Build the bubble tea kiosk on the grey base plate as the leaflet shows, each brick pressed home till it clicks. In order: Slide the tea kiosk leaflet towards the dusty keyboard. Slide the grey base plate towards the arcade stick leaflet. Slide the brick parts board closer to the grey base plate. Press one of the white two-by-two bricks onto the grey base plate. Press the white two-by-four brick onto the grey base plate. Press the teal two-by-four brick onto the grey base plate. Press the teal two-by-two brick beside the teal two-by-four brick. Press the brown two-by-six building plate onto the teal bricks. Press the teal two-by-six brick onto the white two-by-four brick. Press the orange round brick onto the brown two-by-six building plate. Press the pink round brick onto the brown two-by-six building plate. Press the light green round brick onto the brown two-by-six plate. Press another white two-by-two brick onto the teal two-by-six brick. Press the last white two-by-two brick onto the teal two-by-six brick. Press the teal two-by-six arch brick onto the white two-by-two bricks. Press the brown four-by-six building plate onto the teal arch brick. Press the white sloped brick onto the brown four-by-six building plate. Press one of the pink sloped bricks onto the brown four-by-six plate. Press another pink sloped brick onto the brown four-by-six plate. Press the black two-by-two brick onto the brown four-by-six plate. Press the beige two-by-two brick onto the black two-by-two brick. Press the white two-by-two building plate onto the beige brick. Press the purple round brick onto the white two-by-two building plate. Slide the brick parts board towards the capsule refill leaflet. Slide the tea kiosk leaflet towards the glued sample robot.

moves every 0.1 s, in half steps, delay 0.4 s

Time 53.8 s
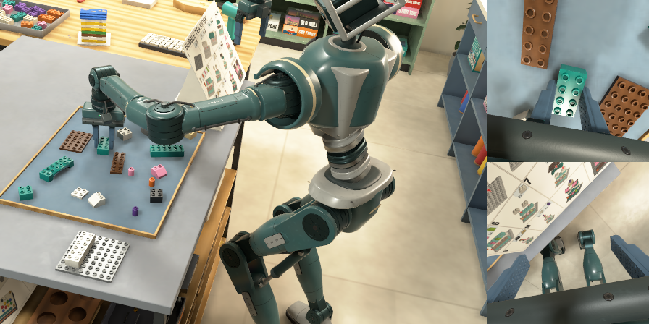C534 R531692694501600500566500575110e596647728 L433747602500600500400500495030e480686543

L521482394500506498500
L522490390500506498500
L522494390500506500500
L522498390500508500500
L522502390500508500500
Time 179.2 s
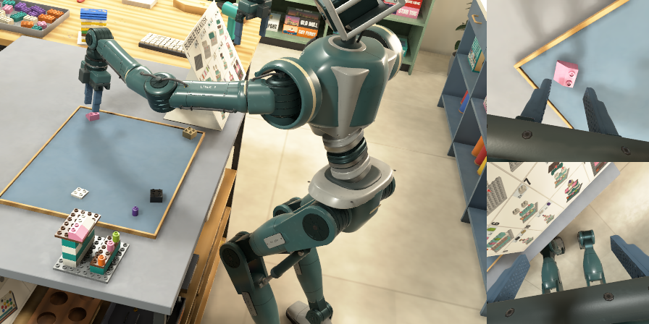C534 R531692694501600500566500575110e596647728 L416739640489599492558499419044e473691590

L496536499
L498532500
L500522500
L500512500
L500506500
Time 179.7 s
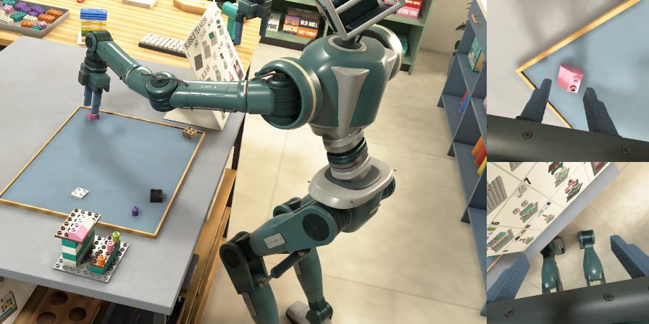C534 R531692694501600500566500575110e596647728 L415742641489599492558500419044e473692592

hold
hold
L500498500500500500475
hold
hold
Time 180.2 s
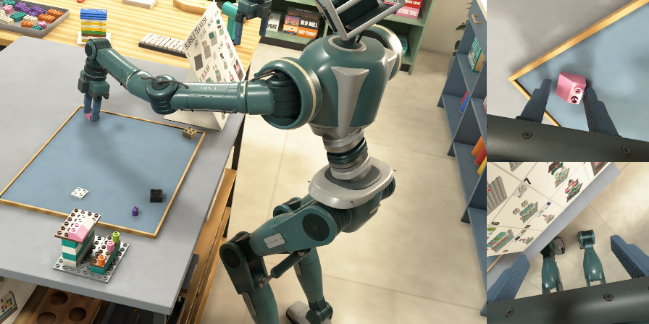C534 R531692694501600500566500575110e596647728 L415748641489599492558500418044e474694592

hold
hold
hold
hold
hold
